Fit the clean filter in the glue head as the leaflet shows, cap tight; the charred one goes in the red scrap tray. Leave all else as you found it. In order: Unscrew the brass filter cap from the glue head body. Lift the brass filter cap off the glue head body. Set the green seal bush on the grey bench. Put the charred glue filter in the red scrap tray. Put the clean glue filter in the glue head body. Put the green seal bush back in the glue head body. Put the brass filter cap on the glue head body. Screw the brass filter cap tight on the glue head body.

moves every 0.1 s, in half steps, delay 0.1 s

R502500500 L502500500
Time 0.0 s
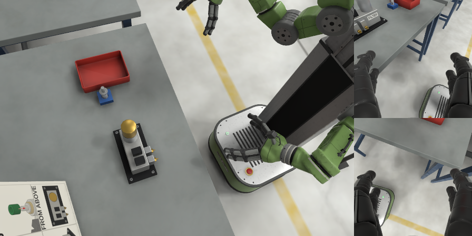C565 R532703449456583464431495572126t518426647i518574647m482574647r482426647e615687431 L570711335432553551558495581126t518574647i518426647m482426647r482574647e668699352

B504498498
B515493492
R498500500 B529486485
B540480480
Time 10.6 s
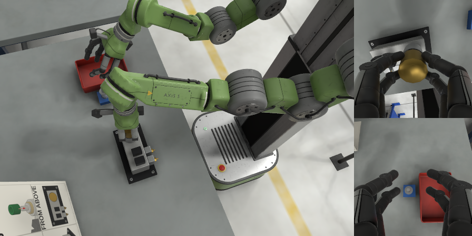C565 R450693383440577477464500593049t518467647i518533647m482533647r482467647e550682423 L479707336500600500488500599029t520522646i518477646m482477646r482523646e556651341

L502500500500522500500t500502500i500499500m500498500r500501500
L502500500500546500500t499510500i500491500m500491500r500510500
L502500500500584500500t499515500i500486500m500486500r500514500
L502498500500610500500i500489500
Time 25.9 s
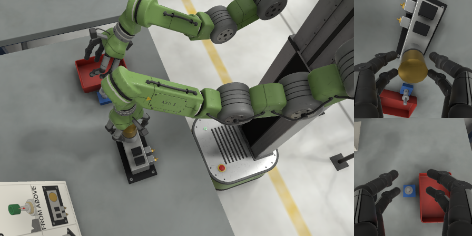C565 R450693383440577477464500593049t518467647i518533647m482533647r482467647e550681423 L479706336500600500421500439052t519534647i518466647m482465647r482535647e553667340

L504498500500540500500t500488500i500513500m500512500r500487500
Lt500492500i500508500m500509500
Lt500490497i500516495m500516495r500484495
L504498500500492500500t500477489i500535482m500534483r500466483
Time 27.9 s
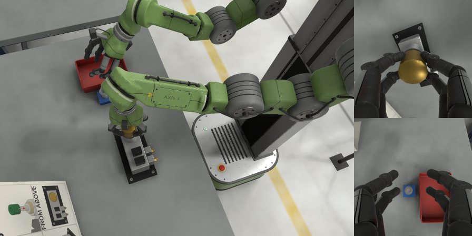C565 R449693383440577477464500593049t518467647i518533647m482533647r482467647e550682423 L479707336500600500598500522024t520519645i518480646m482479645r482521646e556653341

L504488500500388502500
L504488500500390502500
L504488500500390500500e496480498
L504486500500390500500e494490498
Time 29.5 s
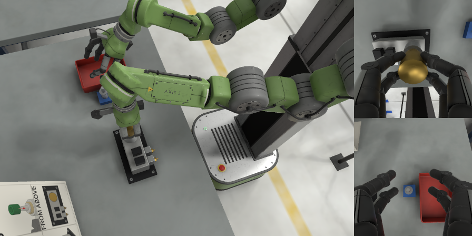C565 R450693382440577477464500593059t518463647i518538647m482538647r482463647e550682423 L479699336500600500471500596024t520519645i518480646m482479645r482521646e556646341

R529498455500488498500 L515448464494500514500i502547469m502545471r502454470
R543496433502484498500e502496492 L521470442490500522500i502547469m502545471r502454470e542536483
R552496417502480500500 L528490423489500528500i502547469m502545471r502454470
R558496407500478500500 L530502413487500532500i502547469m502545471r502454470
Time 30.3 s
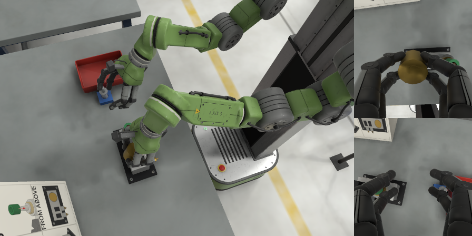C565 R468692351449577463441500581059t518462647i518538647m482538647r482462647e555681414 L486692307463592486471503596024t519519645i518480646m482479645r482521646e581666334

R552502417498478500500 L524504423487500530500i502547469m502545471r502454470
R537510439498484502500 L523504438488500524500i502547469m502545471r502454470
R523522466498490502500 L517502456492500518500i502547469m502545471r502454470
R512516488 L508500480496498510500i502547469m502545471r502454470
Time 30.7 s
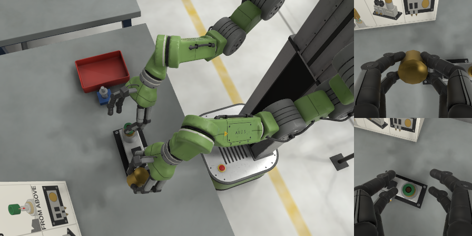C565 R477694335453577456431499572059t518462647i518538647m482538647r482462647e556681410 L491693291445581478470505595024t519519645i518480646m482479645r482521646e591674333

R504506500 Li502547469m502545471r502454470
L502496504498500500500i502547469m502545471r502454470
L502496504i502547469m502545471r502454470
Li502547469m502545471r502454470
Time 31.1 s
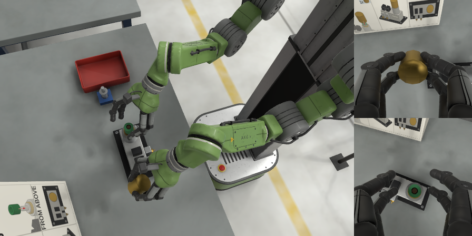C565 R478696334454577455430500572059t518462647i518538647m482538647r482462647e557681411 L491693289443579477470505595024t519519645i518480646m482479645r482521646e591675333

Li502547469m502545471r502454470
Li502547469m502545471r502454470
L502498504i502547469m502545471r502454470
R502498504 L500498506i502547469m502545471r502454470
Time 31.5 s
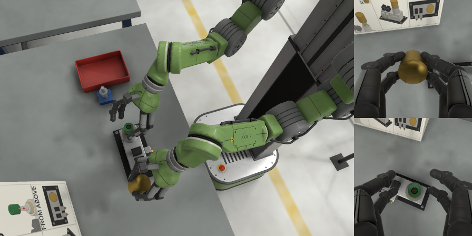C565 R478696334454576455430500572059t518462647i518538647m482538647r482462647e557681411 L491693289443579477469505595024t519519645i518480646m482479645r482521646e591675333

Li502547469m502545471r502454470
Lt498469483i502547469m502545471r502454470
Li502547469m502545471r502454470
Li502547469m503545471r502454470
R500506502t500506500i500494500m500494500r500506500 Li502547469m503545471r503454470
R498518504t500511500i500489500m500489500r500512500 L502496502i503547469m503545471r503454470
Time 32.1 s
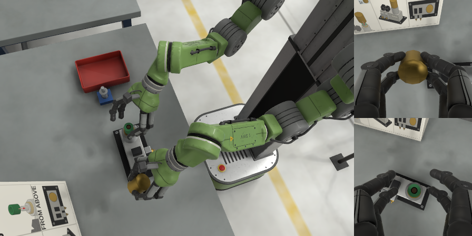C565 R478696334454576455430500572059t518463647i518538647m482538647r482462647e557682411 L491693290443579477469505595024t519519645i518480646m482479645r482521646e591675333

R496530504t500512500i500488500m500488500r500512500 Li503547469m503545471r503454470
R498534502t500513500i500487500m500487500r500513500 Li503547469m503545471r503454470
R502526502t500503499i500497499m500497499r500503499 Li503547469m503545471r503454470
Rt500511497i500484495m500484495r500517495 Li503547469m503545471r503454470
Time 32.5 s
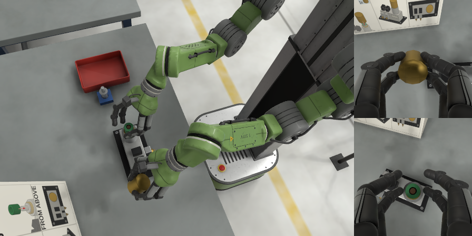C565 R477703334454577455430500572030t518478647i518524647m482524647r482477647e558684412 L491693290443579477469505595024t519519645i518480646m482479645r482521646e591675333

Rt500503500i500497500m500497500r500503500 Li503547469m503545471r503454470
Rt500503501i500497501m500501501r500500501 Li503547469m503545471r503454470
Rt500505498i500491497m500488496r500512496 Li503547469m503545471r503454470
Rt500520490i500471485m500469485r500532484 Li503547469m503545471r503454470
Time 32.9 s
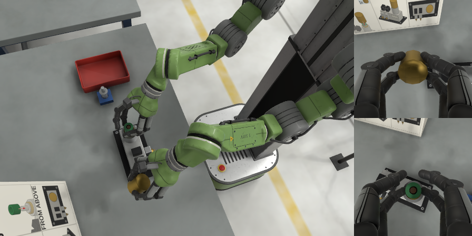C565 R477703334454576455430500572019t518482646i518518646m482521646r482480647e558684412 L491693290443579477469505595024t519519645i518480646m482479645r482521646e591675333

Rt500526485i500464477m500460476r500540475 Li503547468m503545471r503454469
Rt500514492i500480488m500465481r500535480 Li503547468m503545471r503454469
R502486502t500489506i500515508m500499502r500500502 Li503547469m503545471r503454470
R502462502t500489505i500516508m500498502 Li503547469m503545471r503454470
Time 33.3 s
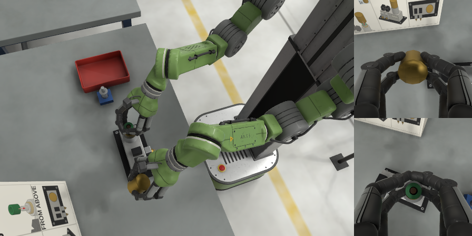C565 R477703334454577455430500572000t518492642i518503639m482519645r482482645e558684412 L491693290443579477469505595024t519519645i518480646m482479645r482521645e591675333

R502448520500502500500t500490504 Li503547469m503545471r503454470
R505450548500508498500t500496501 Li503547468m503545471r503454469
R505482572500512498500m500496499r500504499 Li503547468m503545471r503454469
R506524582500512500500 Li503547469m503545471r503454470
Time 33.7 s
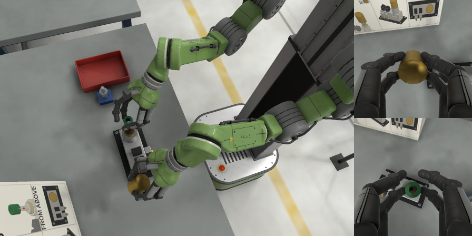C565 R477694340452576457433500574020t518482646i518518647m482520648r482480648e559682415 L491693289443579477469505595024t519519645i518480646m482479645r482521645e591675333

R506560582502512500500t500501500i500499500m500495499r500505499 Li503547469m503545471r503454470
R505578572502512500500i500499500 Li503547469m503545471r503454470
R505586564500510500500m500495498r500506498 Li503547469m503545471r503454470
R505586562500510500500m500494498 Li503547468m503545471r503454470
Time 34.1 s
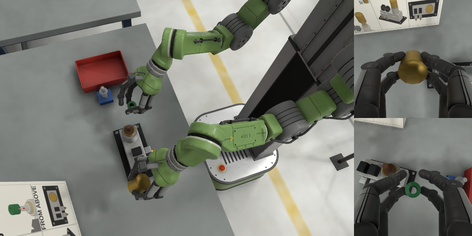C565 R478707357449577461440500580019t518482646i518517647m482519648r482480648e568689426 L491693290443579477470505595024t519519645i518480646m482479645r482521645e591675333

R505586560500510500500r500507498 Li503547468m503545471r503454470
R505584556500510502500m500494498r500507498e522512520 Li503547469m503545471r503454470e494508498
R505576544500508502500 Li503547469m503545471r503454470
R505560526m500493497r500507497 Li503547469m503545471r503454470
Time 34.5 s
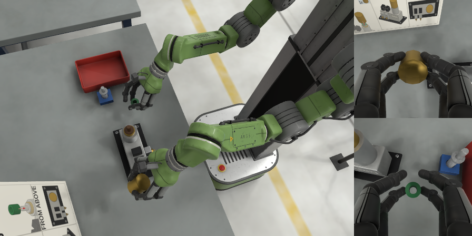C565 R479726369447577465445500584019t518483646i518517647m482519647r482480648e577694433 L491693290443579477469506595024t519519645i518480646m482479645r482521645e591676333

R504538510r500508497 Li503547469m503545471r503454470
R502516502 Li503547469m503545471r503454470
Rm500492497r500508497 Li503547469m503545471r503454470
Rr500508497 Li503547469m503545471r503454470
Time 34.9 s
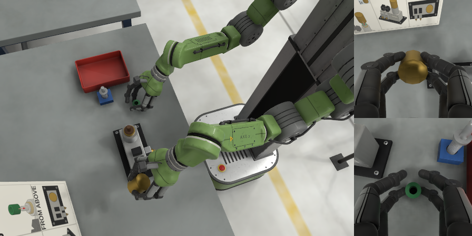C565 R479733371446576465446500584019t518483646i518517647m482519647r482481647e578695434 L491693290443579477469506595024t519519645i518480646m482479645r482521645e591676333

Rm500491498r500509497 Li503547468m503545470r503454469
Li503547468m503545470r503454469
Rt500496500i500504500m500494498r500506498 Li503547468m504545471r503454470
Rt500491500i500509500m500501498r500499498 Li503547468m504545471r503454470
R502498502t500490500i500510500m500504498r500496498 Li503547469m504545471r504454470
Rm500505499r500495499 Li503547469m504545471r504454470
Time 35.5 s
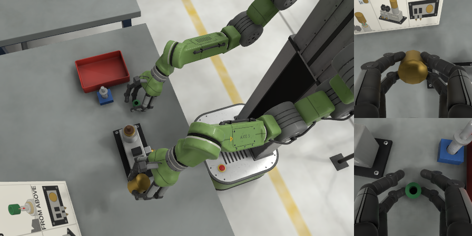C565 R479733371446577465446500584034t518475647i518524647m482521645r482479645e578695434 L491693290443579477469505595024t519519645i518480646m482479645r482521645e591676333

R502492500m500505500r500494500 Li504547468m504545471r504454469
R502470498m500505501r500495501 Li504547468m504545471r504454469
R502446492 Li504547468m504545471r504454469
R499426474500496500500r500498501 Li504547469m504545471r504454470
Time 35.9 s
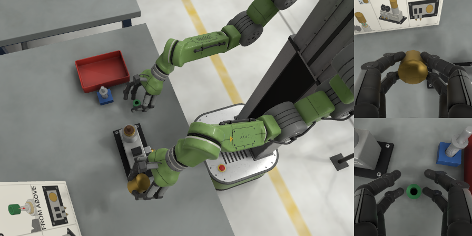C565 R479727370446576465446500584040t518472646i518528647m482527646r482473646e577693433 L491693290443579477469506595024t519519645i518480646m482479645r482521645e591676333

R497414454500492500500 Li504547469m504545471r504454470
R497410440502490500500 Li504547468m504545471r504454470
R499412434502490498500 Li504547468m504545471r504454470
R499414432500488498500 Li504547468m504545471r504454470
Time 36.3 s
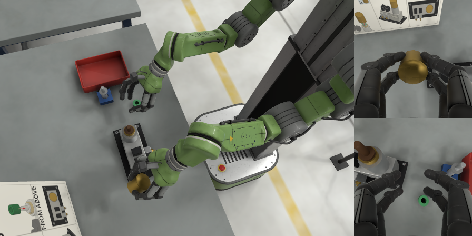C565 R478709358448577462441499580040t518472646i518528647m482527646r482472646e568688425 L491693290443579477469506595024t519519645i518480646m482479645r482521645e591676333

R499418430498488500500 Li504547468m504545471r504454469
R498434422498486500500 Li504547468m504545471r504454470
R498454416500486500500 Li504547468m504545471r504454470
R497486432500488500500 Li504547468m504545471r504454470
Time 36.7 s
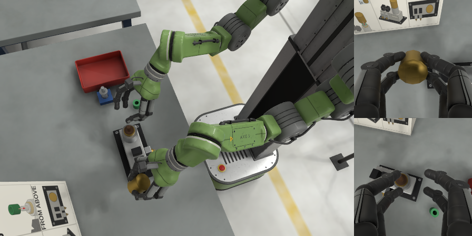C565 R478695340452577457433500574040t518472646i518528647m482527646r482472646e559680414 L491693290443579477469506595024t519519645i518480646m482479645r482521645e591676333

R499508454498492500500 Li504547468m504545471r504454470
R502512480 Lt497469484i504547468m504545471r504454470
Li504547468m504545471r504454470
R502500504 Li504547468m504545471r504454470
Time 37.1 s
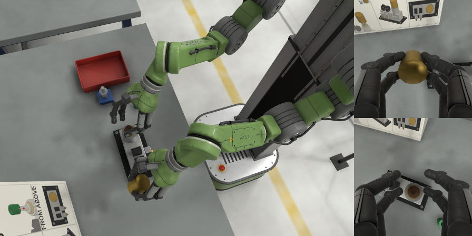C565 R477696334454577455430500572040t518472646i518528647m482527646r482472646e557679411 L491693289443579477469505595024t519520645i518480646m482479645r482521646e591676333

Lt498469483i504547468m504546471r504454470
R500502502t500503500i500497500m500498500r500502500 Li504547468m504545471r504454470
R502514504t500505500i500495500m500496500r500504500 Li504547468m504545471r504454470
R502526504i500495500r500504500 Li504547468m504545471r504454470
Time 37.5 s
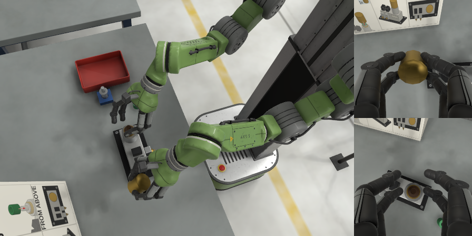C565 R477698334454577455431500572035t518475646i518526647m482526646r482474646e557680412 L491693290443579477469505595024t519520645i518480646m482479645r482521646e591676333

R502530504t500505500i500495500m500496500r500504500 Li504547468m504545471r504454470
R502528504t500505500i500495499m500496500r500504500 Li504547468m504545471r504454470
R502518504t500505500i500495500r500504500 Li504547468m504545471r504454470
Rt500505500i500495500m500496500r500504500 Li504547468m504545471r504454470
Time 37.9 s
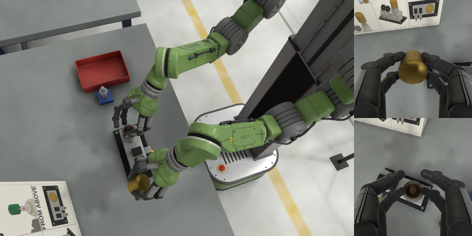C565 R477704334454577455431500572023t518481646i518520646m482521646r482479646e558682413 L491693290443579477469505595024t519520645i518480646m482479645r482521646e591676333

Rt500505500i500496500m500496500r500504500 Li504547468m504545471r504454470
Rt500505500i500495500r500504500 Li504547468m504545471r504454470
Rt500505500i500495500m500496500r500504500 Li504547468m504545471r504454470
Rt500505500i500495500r500504500 Li504547468m504545471r504454470
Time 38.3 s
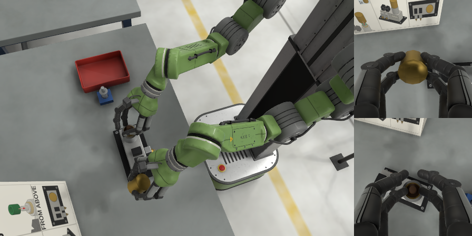C565 R477704334454577455431500572011t518487646i518514647m482517646r482484646e558682413 L491693290443579477469505595024t519520645i518480646m482479645r482521646e591676333

Ri500495500m500496500r500504500 Li504547468m504545471r504454469
Ri500497500m500496500r500504500 Li504547468m504545471r504454470
Rr500499500 Li504547468m504545471r504454470
R502498502m500499500r500499500 Li504547468m504545471r504454470
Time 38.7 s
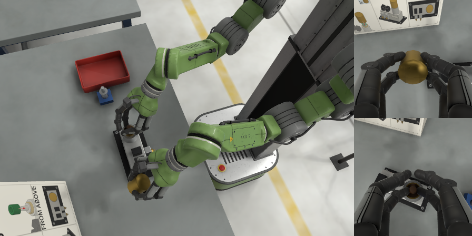C565 R477704334454577455431500572003t518491646i518510647m482513646r482485647e558682413 L491693290443579477469505595024t519520645i518480646m482479645r482521646e591676333

R502494502t500504499i500494498m500495498r500506498 Li504547468m504545471r504454470
R502474502t500508496i500487494m500488495r500514494 Li504547468m504545471r504454470
R502450502t500512494i500482491m500482492r500521491 Li504547468m504545471r504454470
R502430502t500508496i500488494m500486494r500516494 Li504547468m504545471r504454470
R500422508t500501500i500499500m500496499r500505499 Li504547468m504545471r504454470
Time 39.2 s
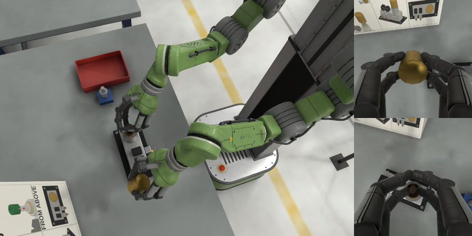C565 R477697334454577455431500572000t518494645i518505645m482512646r482488646e557679411 L491693290443579477469505595024t519520645i518480646m482479645r482521646e591676333

R489444536502506496500t500499500i500501500m500497499r500503499 Li504547468m504545471r504454470
R475478567504514494500t500499500e486492510 Li504547468m504545471r504454470
R470504585504518492500e490502522 Li504547468m504545471r504454470
R466516593504518492500t500505498i500492497m500489496r500511496e495504526 Li504547468m504545471r504454470
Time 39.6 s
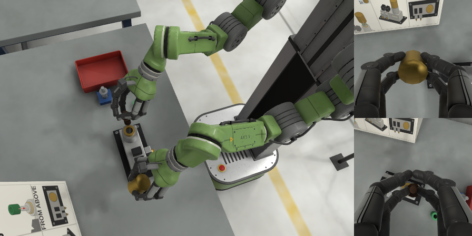C565 R474688344453579459435501576000t518492645i518507645m482513646r482487646e555676414 L491693289443579477469505595024t519520645i518480646m482479645r482521646e591676333

R466522595504520492500t500511495i500485493m500482492r500518492e495504528 Li504547468m504545471r504454470
R466522593504520492500t500511495i500484492m500481491r500519491e492506524 Li504547468m504545471r504454470
R466520593504520492500t500504498i500495497m500491496r500510496 Li504547468m504545471r504454470
R468522591506520494500t500499500i500501500m500497499r500503499 Li504547468m504545471r504454470
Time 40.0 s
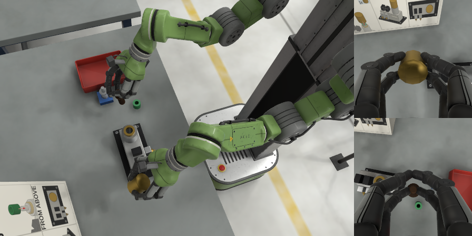C565 R466693364453582468447503585000t518494645i518505644m482512646r482488646e554677420 L491693290443579477469505595024t519520645i518480646m482479645r482521646e591676333

R468522591506520496500i500501500 Li504547468m504545471r504454470
R466522593504522496500t500499500 Li504547468m504545471r504454470
R466522593504522494500t500502499i500497499m500493497r500507497 Li504547468m504545471r504454470
R468522591506520496500t500508496i500489495m500486494r500514494 Li504547468m504545471r504454470
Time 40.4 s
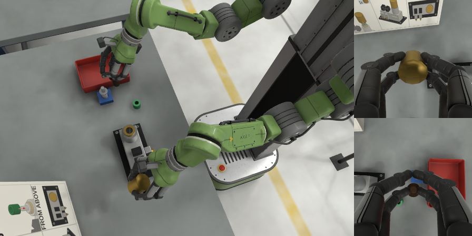C565 R458698384453585478461503592000t518492645i518507645m482513646r482487646e552678425 L491693290443579477469505595024t519520645i518480646m482479645r482521646e591676333

R468522589506520496500t500511495i500485492m500481491r500519491 Li504547468m504545471r504454470
R470520583504520498500t500507497i500490495m500485494r500515494 Li504547468m504545471r504454470
R477518566502516500500t500499500i500501500m500496498r500504498 Li504547468m504545471r504454470
R487516544502510500500t500498500i500502501m500497499r500503499 Li504547468m504545471r504454470
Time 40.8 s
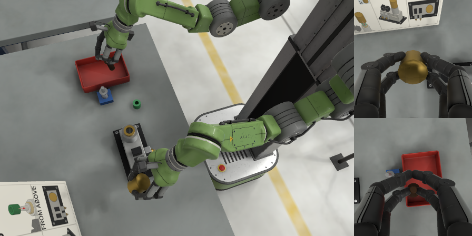C565 R451703403453587487475501597000t518493645i518505644m482513646r482488646e550678429 L491693290443579477469506595024t519520645i518480646m482479645r482521646e591676333

R494508522502506500500 Li504547468m504545471r504454470
R500500508t500502499i500497499m500493497r500507497 Li504547468m504545471r504454470
Rt500508497i500489495m500486494r500514494 Li504547468m504545471r504454470
Rt500511495i500485492m500481491r500519491 Li504547468m504545471r504454470
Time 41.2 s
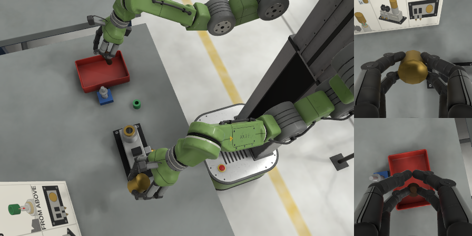C565 R449705407453587489478500598000t518492645i518506645m482513646r482488646e550678430 L491693290443579477469506595024t519520645i518480646m482479645r482521646e591676333

Rt500507497i500490495m500485494r500515494 Li504547468m504545471r504454470
R502498500t500499501i500501501m500496499r500504499 Li504547468m504545471r504454470
Rt500498501i500502501m500497499r500503499 Li504547468m504545471r504454470
R502498498 Li504547468m504545471r504454470
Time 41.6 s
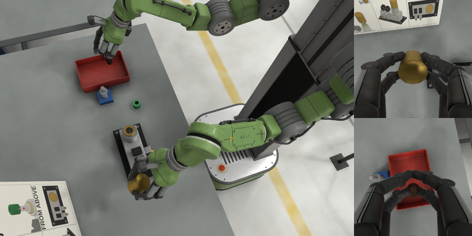C565 R449705407452587489478500598000t518492645i518506645m482513646r482488646e550678430 L491693290443579477469506595024t519520645i518480646m482479645r482521646e591676333

Rt500502498i500497498m500493497r500507497 Li504547468m504545471r504454470
Rt500508496i500489495m500486494r500514494 Li504547468m504545471r504454470
Rt500511495i500485492m500481492r500519491 Li504547468m504545471r504454470
Rt500507497i500490495m500486494r500515494 Li504547468m504545471r504454470
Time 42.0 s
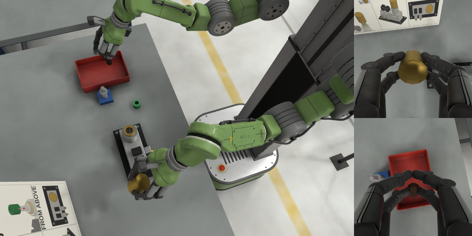C565 R449705407452587489478500598000t518493644i518505644m482513646r482488646e550678429 L491693290443579477469506595024t519520645i518480646m482479645r482521646e591676333

Rt500499501i500501501m500496499r500504499 Li504547468m504545471r504454470
R502502502502500496500t500498501i500502501m500497499r500503499 Li504547468m504545471r504454470
R498512500504500488500 Li504547468m504545471r504454470
R492524500504500480500t500501499i500498499m500494498r500506497 Li504547468m504545471r504454470
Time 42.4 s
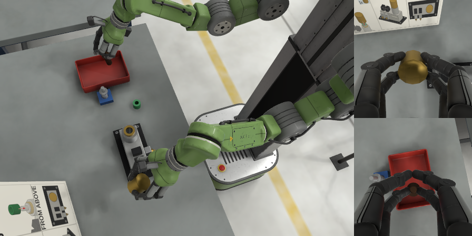C565 R449706407455589490478500598000t518492645i518507645m482513646r482487646e547677429 L491693290443579477469506595024t519520645i518480646m482479645r482521646e591676333

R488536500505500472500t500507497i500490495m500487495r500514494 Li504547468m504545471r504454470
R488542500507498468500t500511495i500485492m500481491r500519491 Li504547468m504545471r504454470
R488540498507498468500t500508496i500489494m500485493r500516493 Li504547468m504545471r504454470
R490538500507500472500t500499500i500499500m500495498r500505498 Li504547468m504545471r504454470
